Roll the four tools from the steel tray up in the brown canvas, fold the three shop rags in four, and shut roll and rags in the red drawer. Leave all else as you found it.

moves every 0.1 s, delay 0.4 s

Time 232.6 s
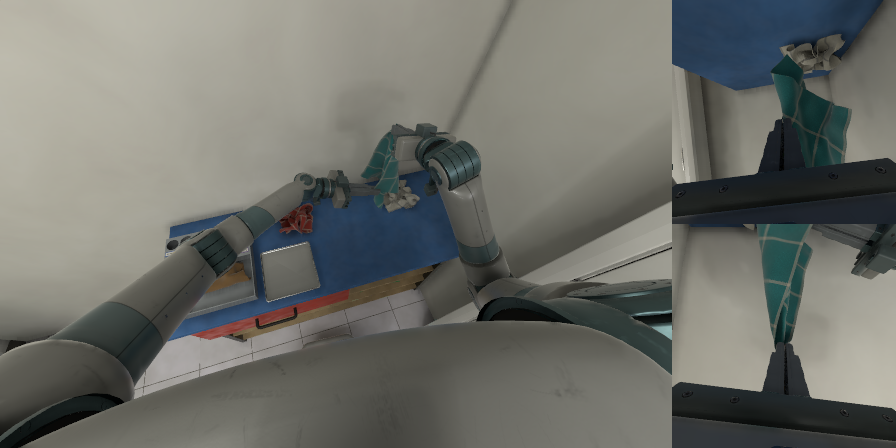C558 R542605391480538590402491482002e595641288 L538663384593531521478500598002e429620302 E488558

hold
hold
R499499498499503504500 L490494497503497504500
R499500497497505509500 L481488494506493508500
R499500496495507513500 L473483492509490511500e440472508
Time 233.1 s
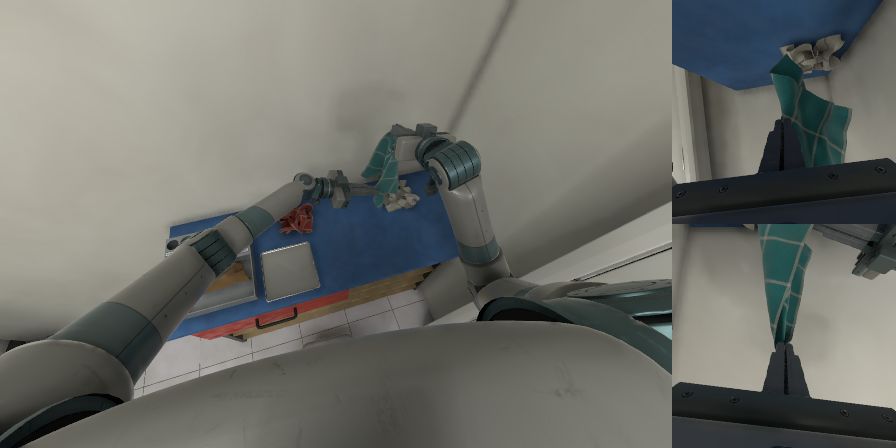C558 R542605391480538590402491482002e595641288 L538663384593531521478500598002e429620302 E488558

R499500496494507514500 L470481490509490511500e439456517
R499500496495506512500 L474483491508491509500e452450522
R500500498496505509500 L480487492506493507500e466453520
R500501498497504507500 L486489492504496505500e478463516
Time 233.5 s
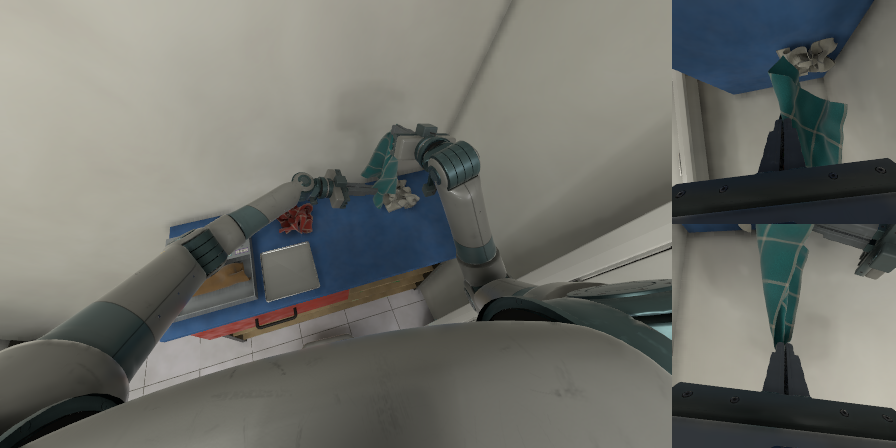C558 R542605391481538590402486485002e593642288 L535662384590535526474495597002e424619302 E488558

R501500498498504506500 L489490491503497504500e483476508
R500500498498503506500 L490490492503497504500e487488502
R499499497497504508500 L487489491504495505500e485507489
R499500496496505510500 L481485491506493507500e484526475
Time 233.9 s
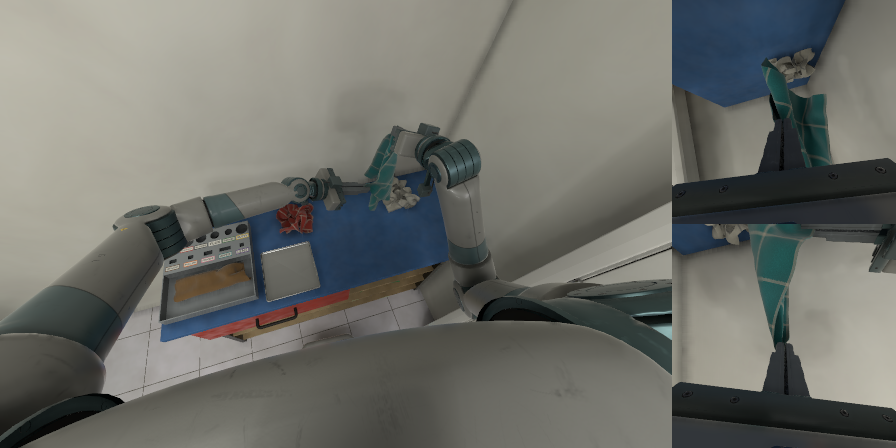C558 R542606391481541589404473492002e588644288 L528658382583541538466484593002e407605308 E488558

R499501496495507513500 L474482492508490510500e483537466
R499501496495508515500 L468480493510489511500
R500501496494508515500 L466479494511488512500
R500501496494508516500 L465479493511487512500
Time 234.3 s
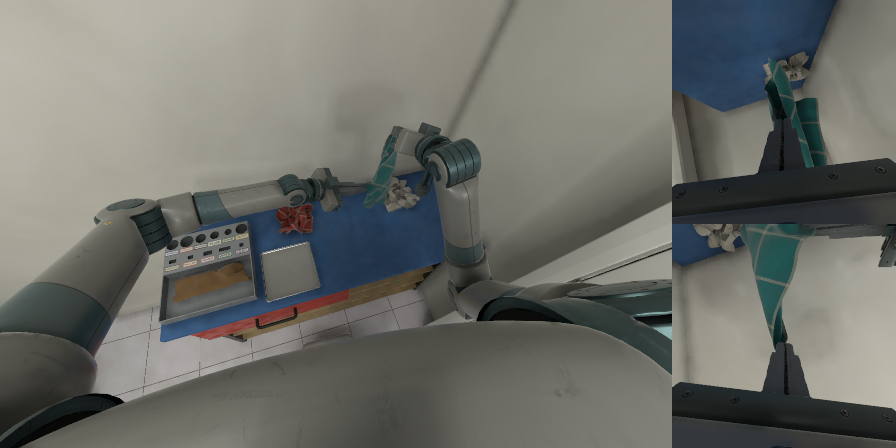C558 R542606390481542589406466496002e584645288 L524655380579544541464479591002e402601308 E488558

R500501497494508516500e479502502 L466478493511487513500
R500501497494508516500 L467478492511487513500
R501503496494509515500 L470479492509489514500
R502508495493510515500 L475482493506490516500
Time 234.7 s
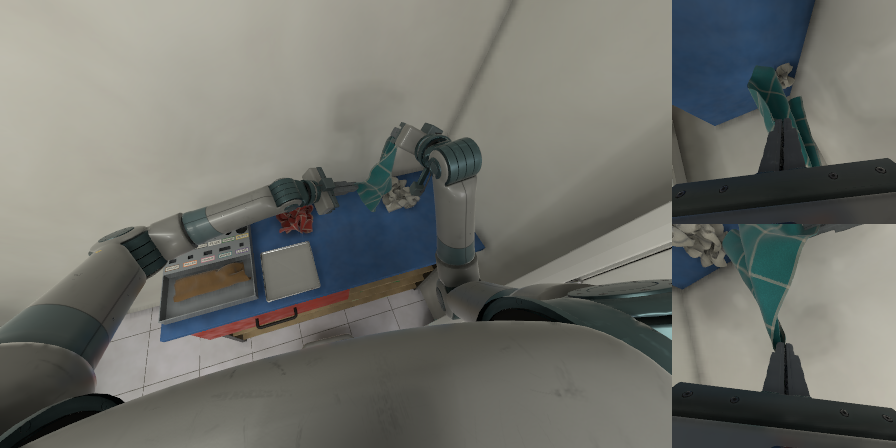C558 R542607390482544588412452506002e578647288 L515649378569549554458466584002e397611298 E488558

R502513494492511516500 L480484494504491518500
R502516493492512516500 L483485494502492520500
R503518492491512516500 L484486494501492521500
R503517492491512516500 L485486494500492522500
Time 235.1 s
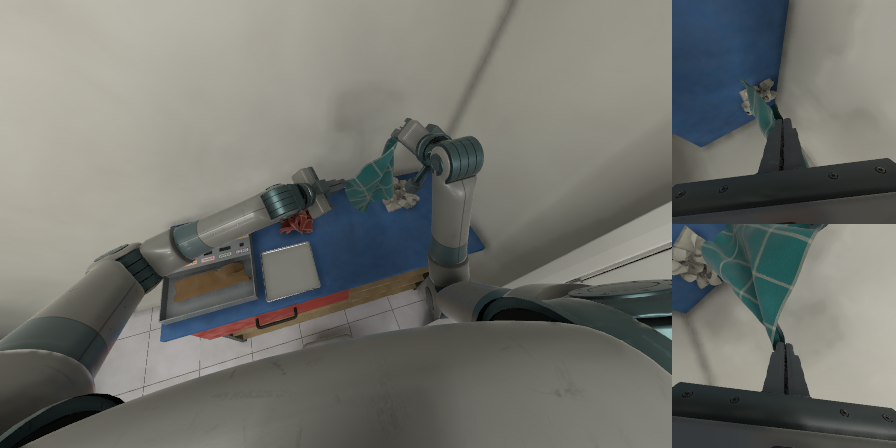C558 R542608389482547586423439517002e571648288 L505643376554551567454452574002e394617292 E488558

R503517492491512516500 L485486493500492522500
R502518492491512515500 L485485493500493522500
R502518492491512515500 L484485493500493522500
R503518492491512515500 L484485493500492521500e521475528
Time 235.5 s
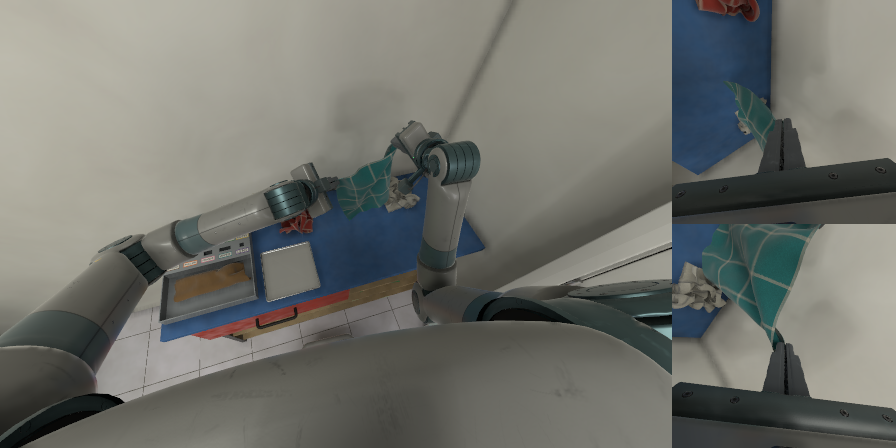C558 R543613387484551584437429531002e563649286 L500639374537559572459441569002e396614295 E488558

R503518492491512516500 L484484493501492521500e522471529
R502517492491512516500 L484483492501492521500
R502517492491512516500 L484483492501492522500
R502517492491512516500 L484483492500492522500
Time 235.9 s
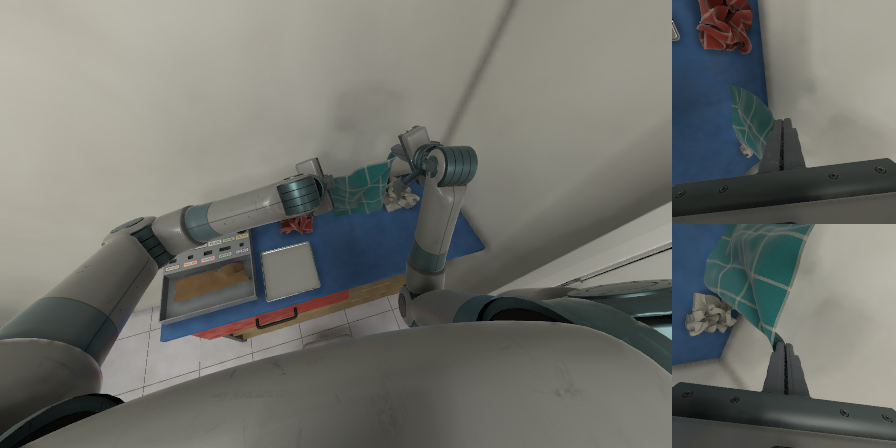C558 R544618385485557581454423545002e554650283 L495635372517565574468432566002e402609303 E488558

R502514493493510513500 L487485494500494518500
R501509495 L491489495500496512500
hold
R500501498
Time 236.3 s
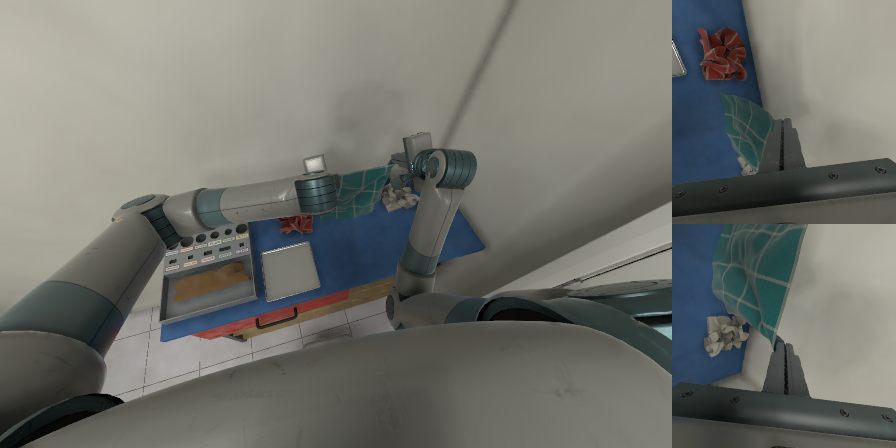C558 R545624383485562577474422557002e546650281 L490630370496566575479426564002e409601311 E488558

hold
hold
hold
hold
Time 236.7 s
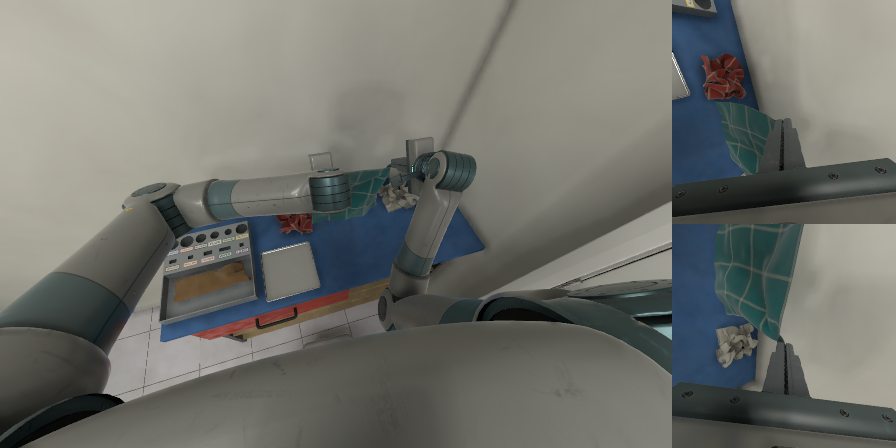C558 R545627382484564575486423562002e541650280 L488627369484564575486424563002e415597315 E488558

L500500499
L501500500
hold
hold
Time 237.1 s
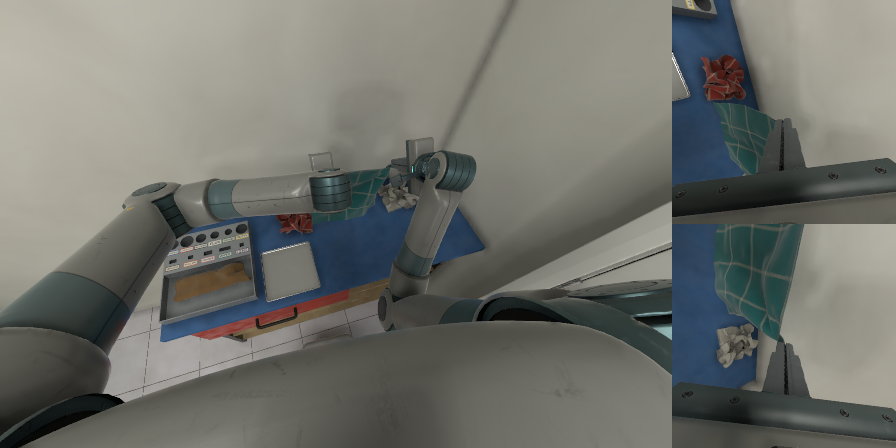C558 R545627382484564575486423563002e541650280 L488627369484564575486423563002e415597315 E488558

hold
hold
hold
hold
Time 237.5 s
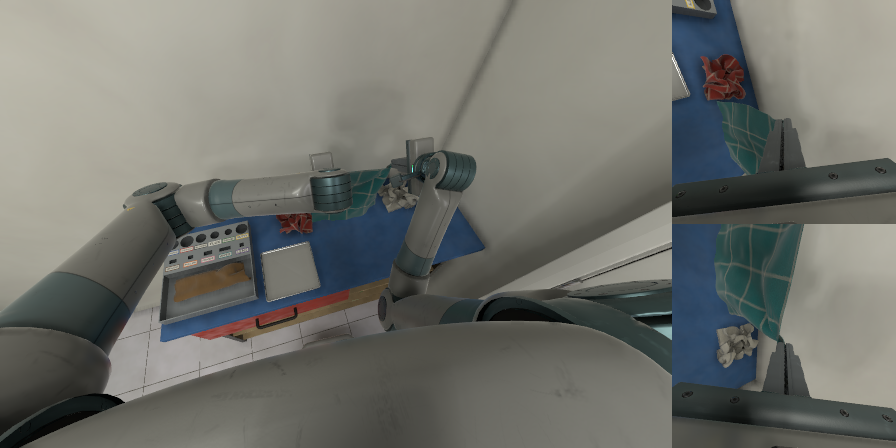C558 R545627382484564575486423563002e541650280 L488627369484564575486423563002e415597315 E488558

hold
hold
hold
hold
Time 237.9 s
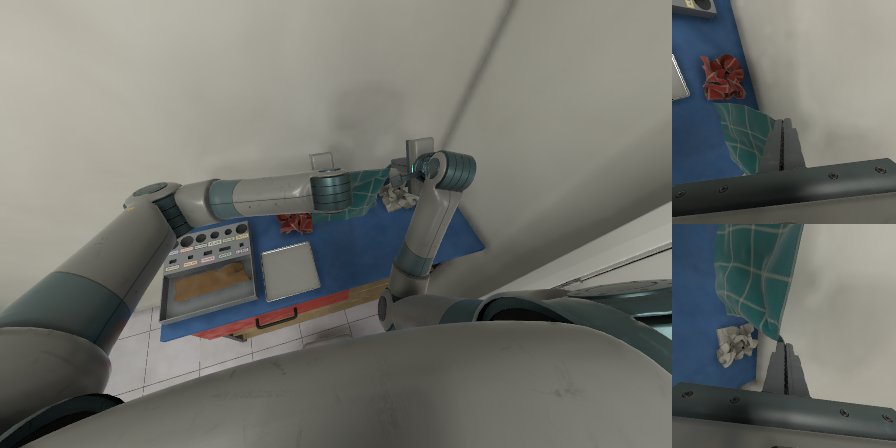C558 R545627382484564575486423563002e541650280 L488627369484564575486423563002e415597315 E488558

R500499499500500501500 B499500500
B490500500
B475500500
L500498495 B460500500
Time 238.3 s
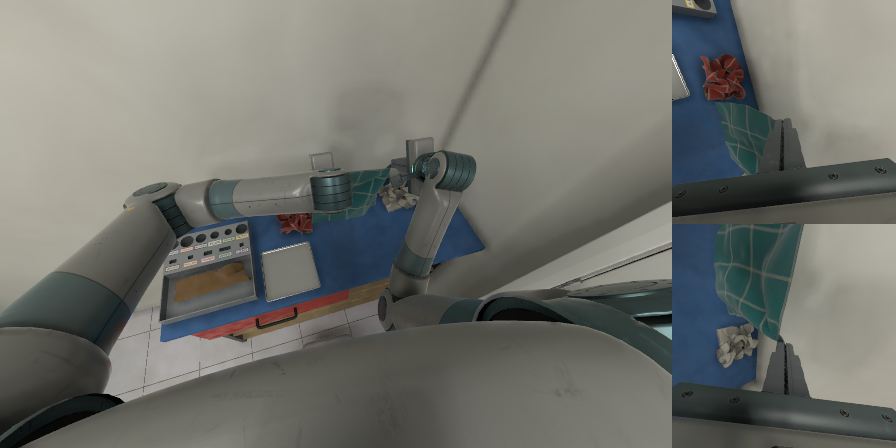C558 R545627382484564575486423563002e541650280 L488627369484564575486423563002e415597315 E488558

B452500500
B452500500
B461500500
B477500500
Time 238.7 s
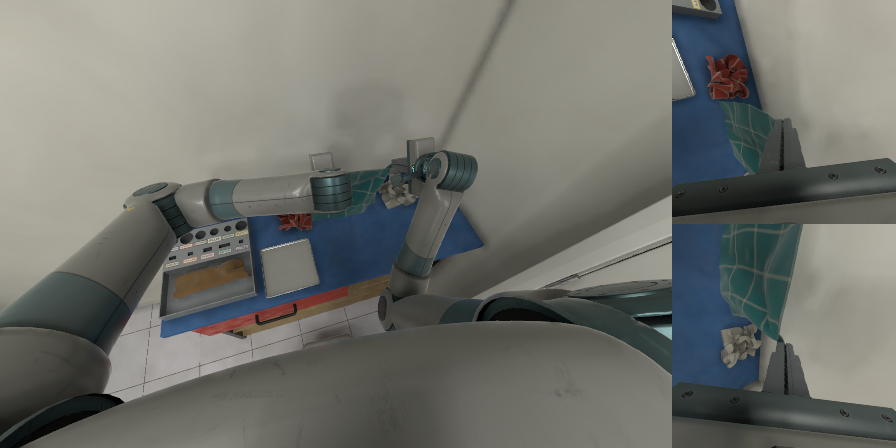C559 R545628380484565574486424563002e541650279 L488628368484565574486424563002e416597314 E488558

hold
hold
hold
hold
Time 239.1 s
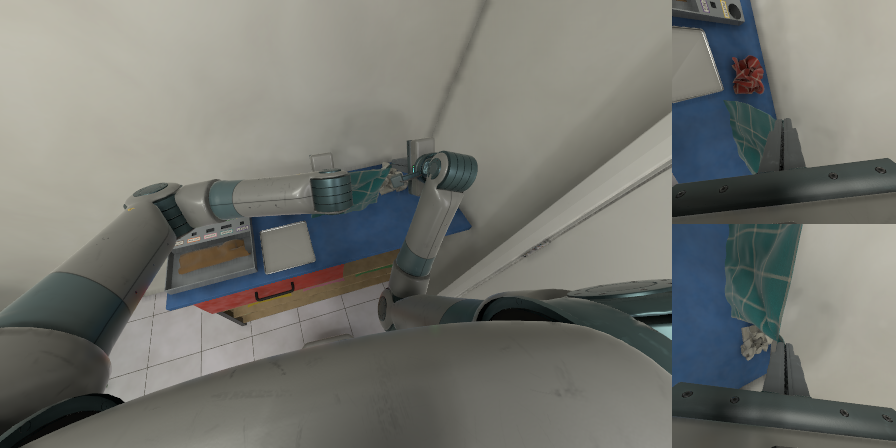C558 R545626383484563576486423562002e540650284 L488627370484564575486423562002e414597320 E488558

hold
hold
hold
hold
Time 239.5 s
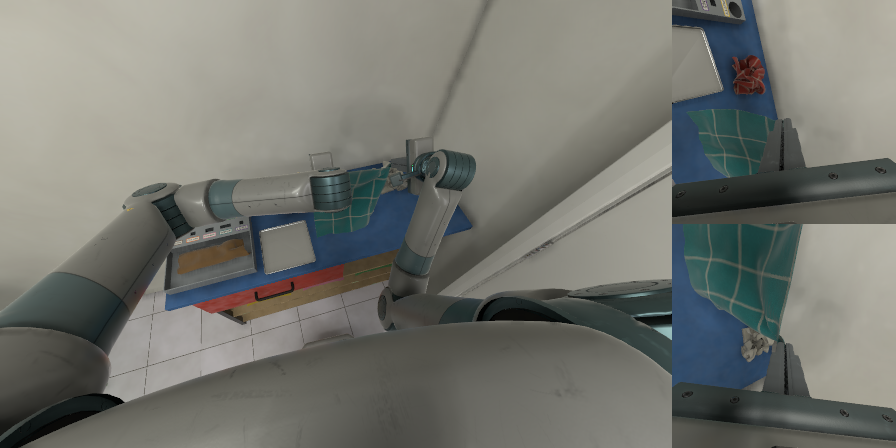C559 R545628382484565575486424563002e541650278 L488629369484565574486424563002e416597313 E488558

hold
hold
L500498498
R500498497
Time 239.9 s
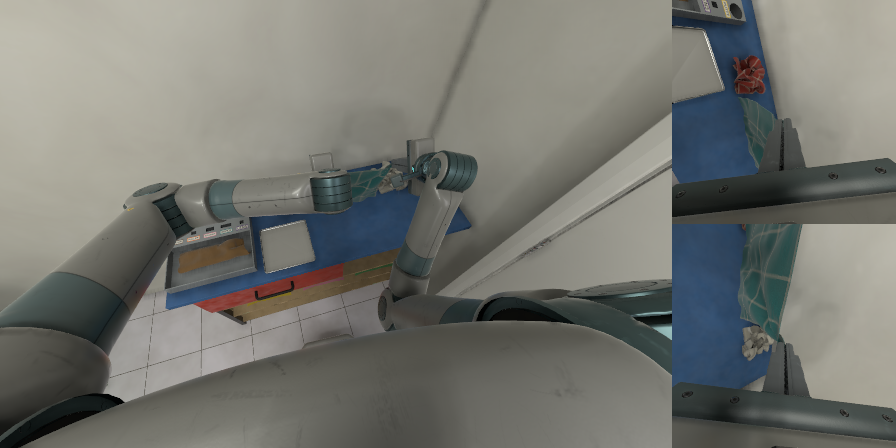C558 R545627382484564575486423562002e540650280 L488627369484564575486423563002e415597316 E488558

hold
hold
hold
hold
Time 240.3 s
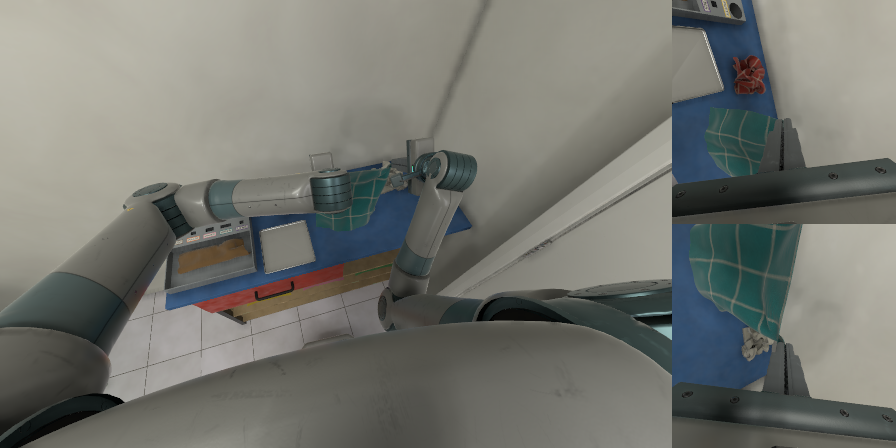C558 R545627382484564575486423563002e541650280 L488628369484564575486424563002e415597315 E488558

hold
hold
hold
hold
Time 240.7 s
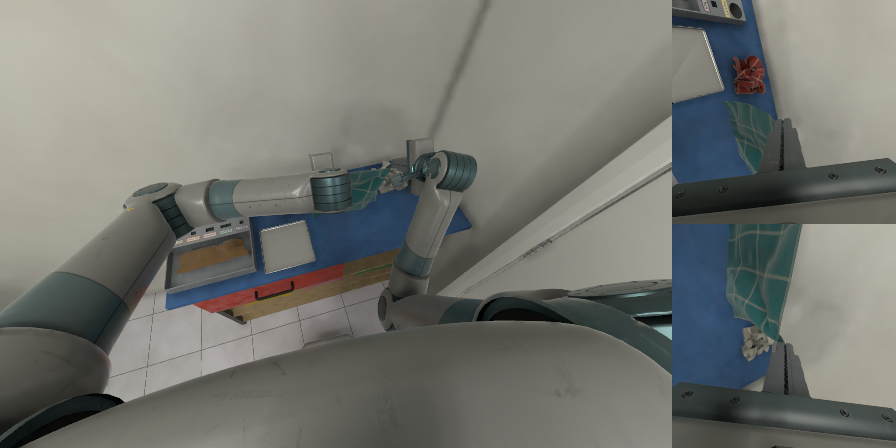C558 R545627382484564575486423563002e541650280 L488628369484564575486424563002e415597315 E488558

hold
hold
hold
hold
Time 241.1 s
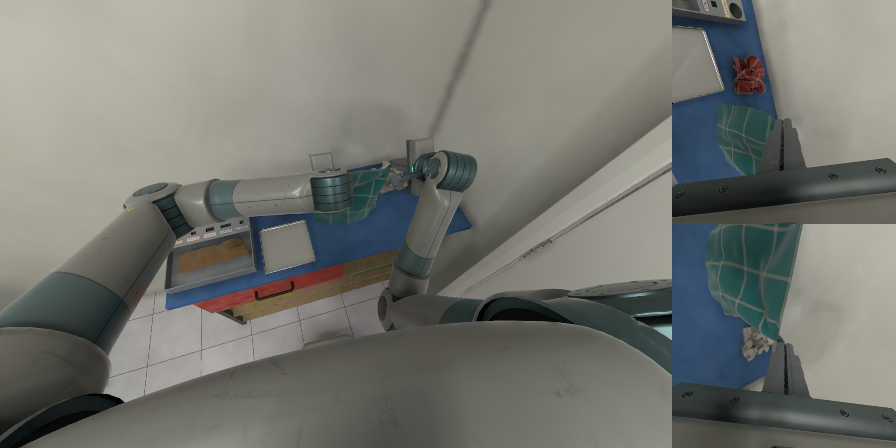C558 R545627382484564575486423563002e541650280 L488628369484564575486423563002e415597315 E488558

hold
hold
hold
hold
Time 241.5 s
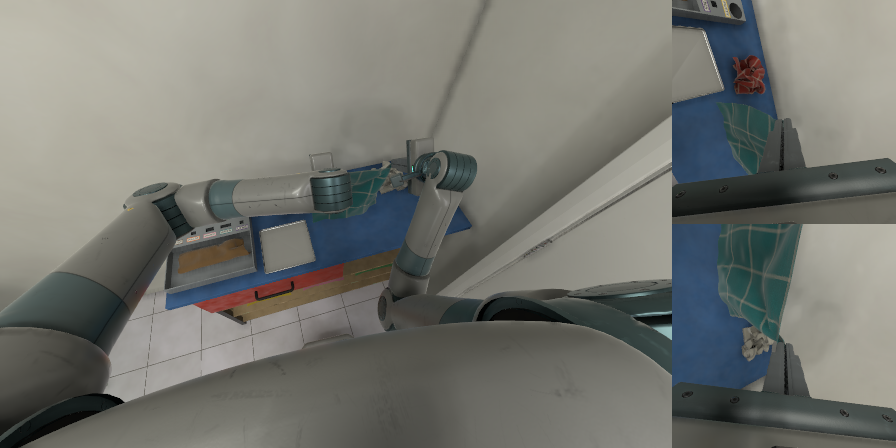C558 R545627382484564575486423563002e541650280 L488628369484564575486423563002e415597315 E488558

hold
hold
hold
hold
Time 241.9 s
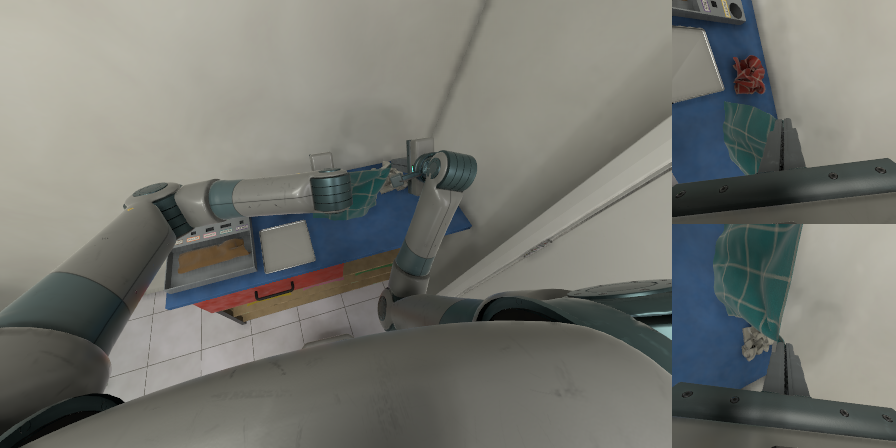C558 R545627382484564575486423563002e541650280 L488628369484564575486423563002e415597315 E488558

hold
hold
hold
hold
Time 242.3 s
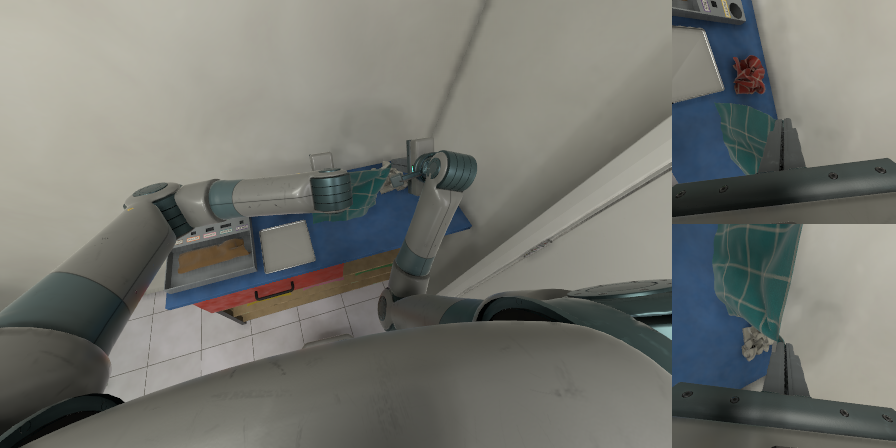C558 R545627382484564575486423563002e541650280 L488628369484564575486423563002e415597315 E488558

hold
hold
hold
hold
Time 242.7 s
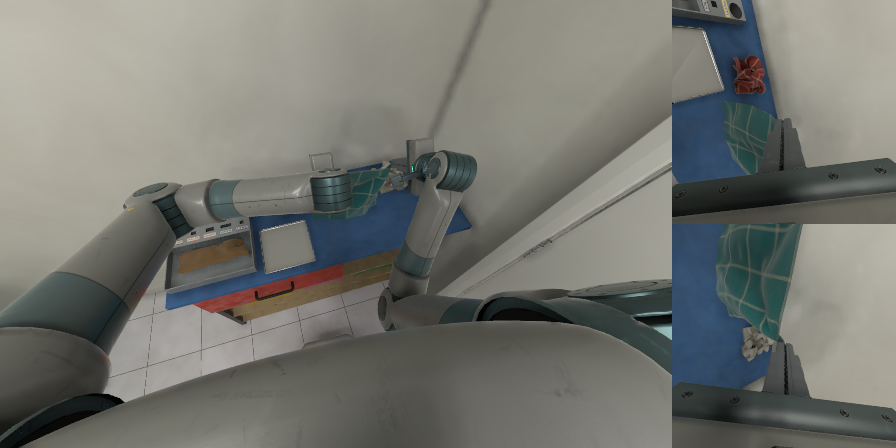C558 R545627382484564575486423563002e541650280 L488628369484564575486423563002e415597315 E488558

hold
hold
hold
hold
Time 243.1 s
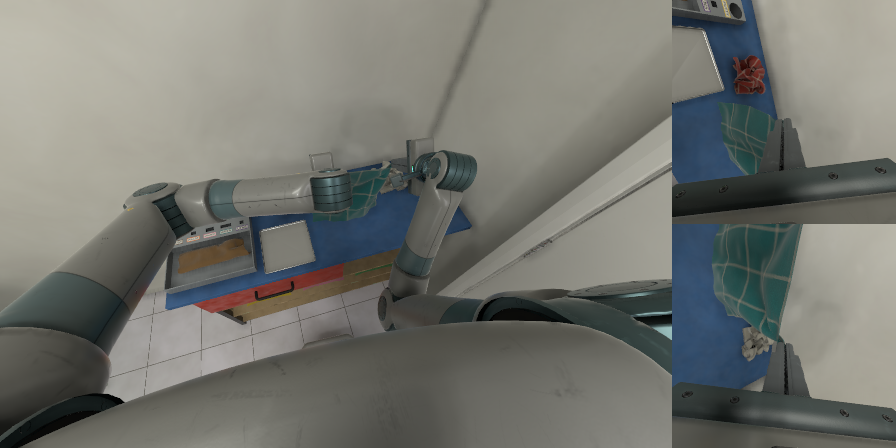C558 R545627382484564575486423563002e541650280 L488628369484564575486423563002e415597315 E488558

hold
hold
hold
hold
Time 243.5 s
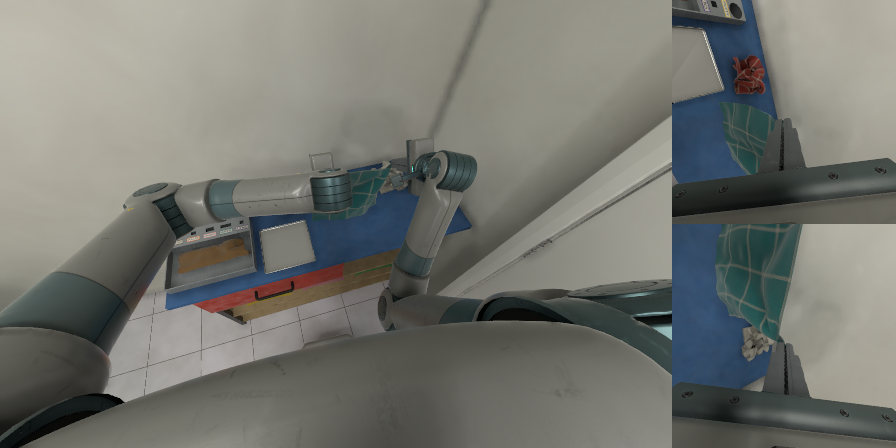C558 R545627382484564575486423563002e541650280 L488628369484564575486423563002e415597315 E488558

hold
hold
hold
hold
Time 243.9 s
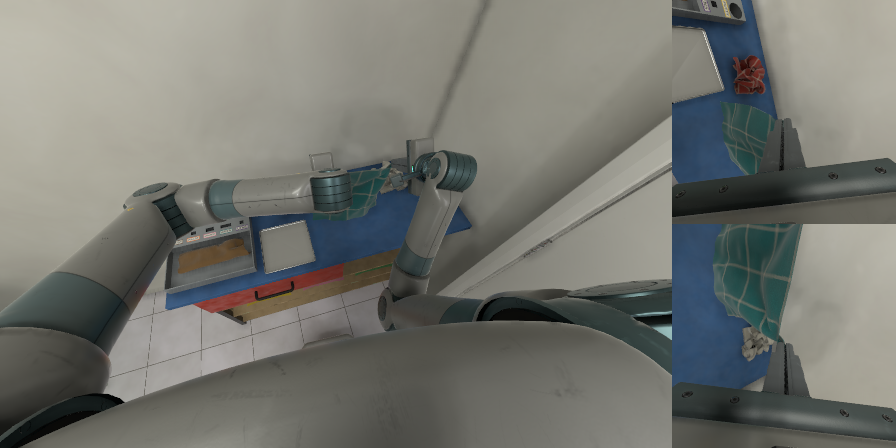C558 R545627382484564575486423563002e541650280 L488628369484564575486423563002e415597315 E488558

R500499499500501501500
R500501499499505505500 L500501498
R500502498498509511500 L500503498
R500504498497513515500e485498497 L500504497
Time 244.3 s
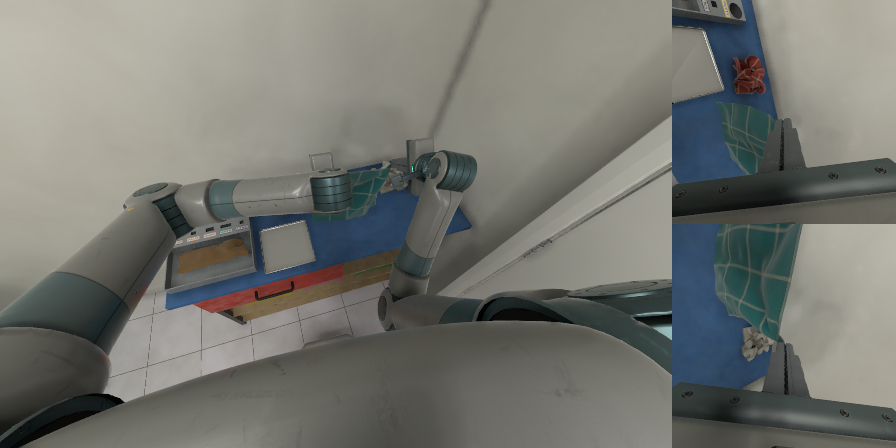C558 R545627382484564575486423563002e541650280 L488628369484564575486423563002e415597315 E488558

R501504497496515517500e492499496 L500505498
R501505497496516518500e499501496 L500505498
R501505498496516519500e502502495 L500505498
R501505498496516519500e504503495 L501505497
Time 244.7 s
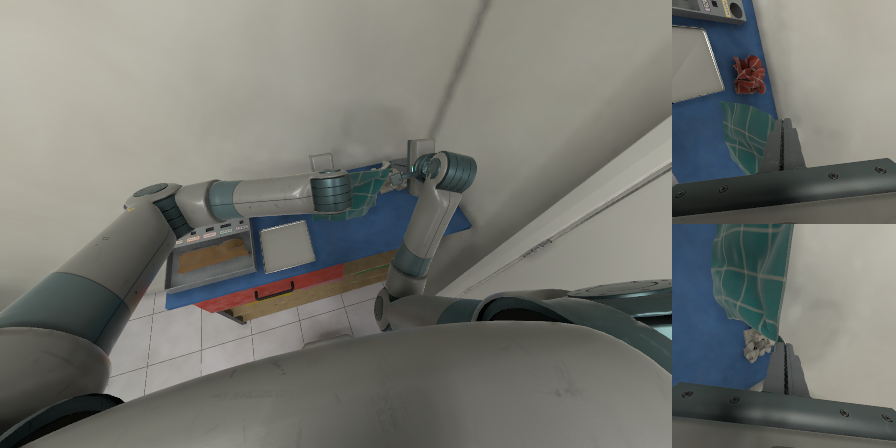C558 R545628382484564575495423564002e538650279 L488628369484564575486424563002e415597315 E488558

R501505498496516518500e504502495 L501505497
R501505498496515518500e504502495 L500505497
R501505497496515518500e504502495 L500505497
R501505497496516519500e504503495 L500505498
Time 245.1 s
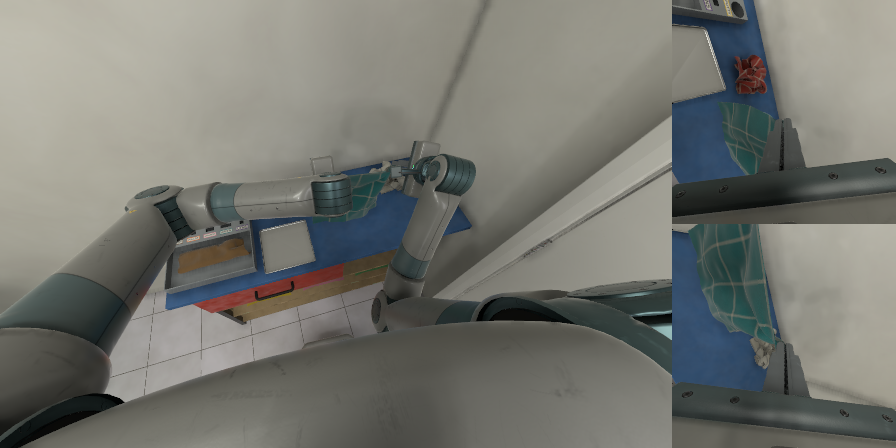C558 R545630381484564575520428566002e537650278 L488630369484564575486423563002e416598315 E488558

R501505497496516519500e504503495 L501505498
R500505498496516519500e504503494 L501505498
R500505498496516518500e503502495 L501505497
R501505498496516518500e496500495 L500505497
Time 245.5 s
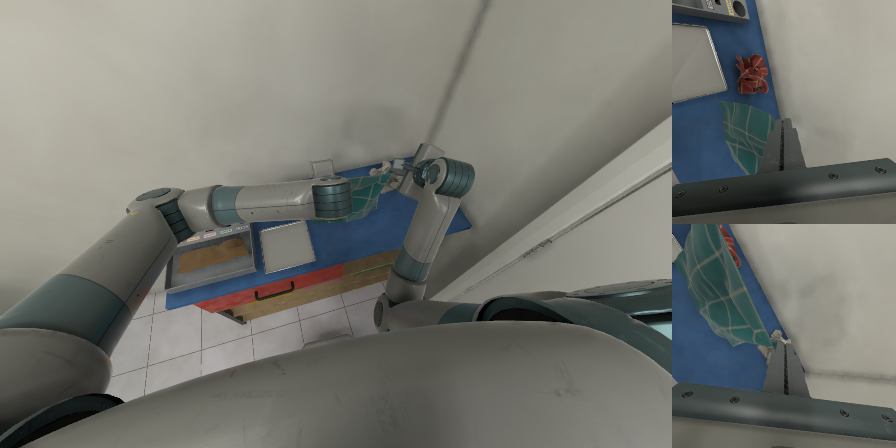C558 R546632381484564575544437564002e538650276 L488632368484564575486423563002e416599314 E488558

R501505498496516518500e494500496 L500505497
R501505498497516519500e495500495 L500505498
R500505498497515518500e499501495 L500505498
R501505497496515518500e502502495 L500505498
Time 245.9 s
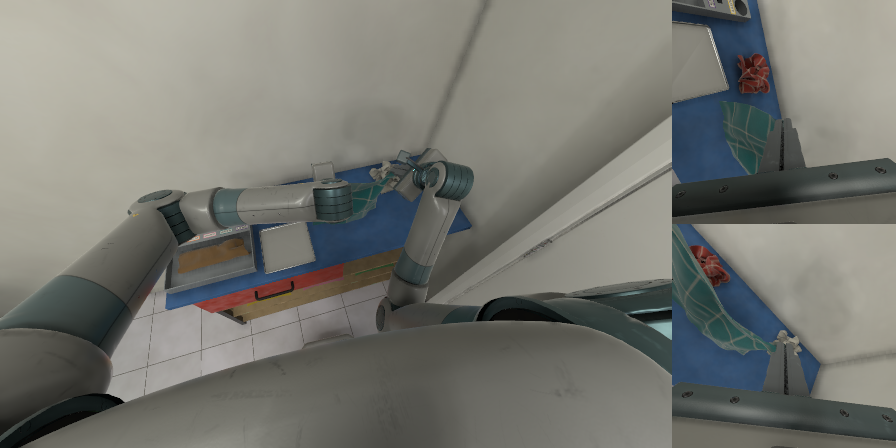C558 R546634381484564575566451557002e539651274 L488634368484564575486424563002e416600314 E488558

R501505497496515518500e504502495 L500505498
R501505497496516519500e504502495 L500505498
R501505498496516519500e504502495 L500505497
R501505498496516519500e504502495 L500505497
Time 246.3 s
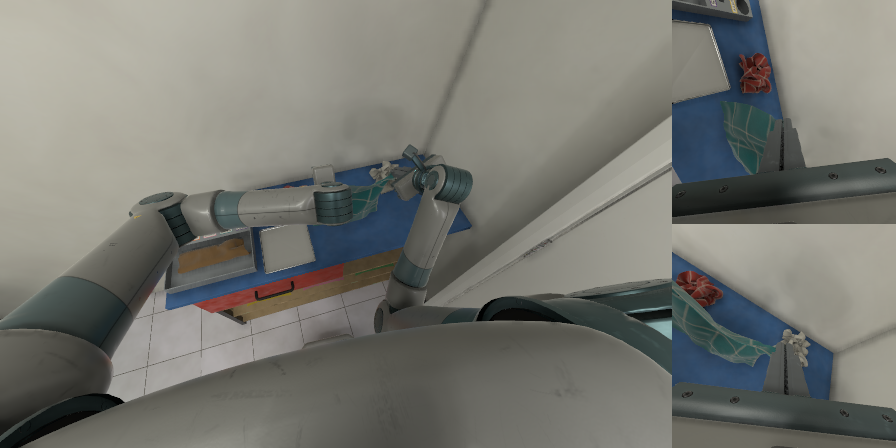C558 R546636381484564575583468546002e538651272 L489636368484564575486423563002e416601313 E488558

R501505498496515517500e504501496 L500505497
R500503498497511513500e503501497
R500501498
L500500499
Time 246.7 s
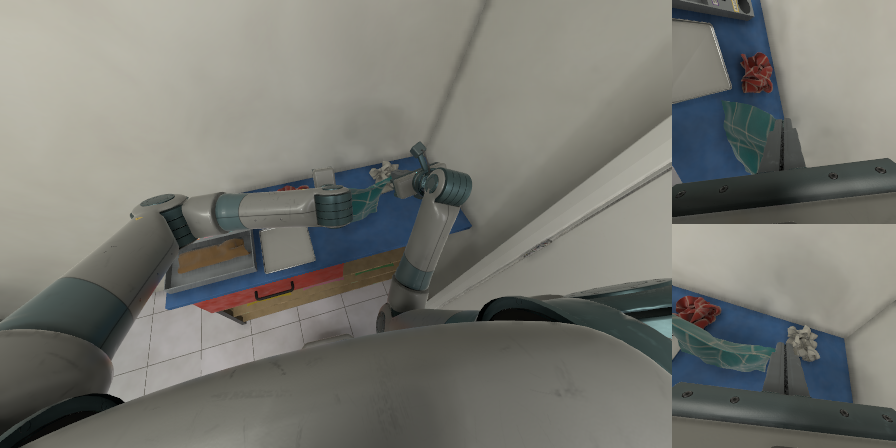C558 R547637380483564575594487532002e539652271 L489637367484564575486423563002e416602313 E488558

hold
hold
hold
hold
